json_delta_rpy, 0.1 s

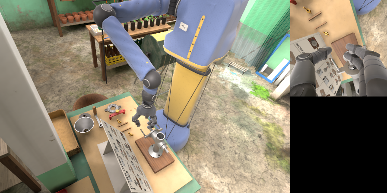R 711 113 1051, 0 0 -100, -67 74 0, 40, tips 0 -33 177, 15 31 178, -15 28 177. Base. Camera 1257 466 1964, -57 -39 -72, -64 76 9

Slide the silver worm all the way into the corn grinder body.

{"arm": {"grip": 0.29, "middle": {"middle_x": 0.0, "middle_y": 1.9, "middle_z": 0.8}}}
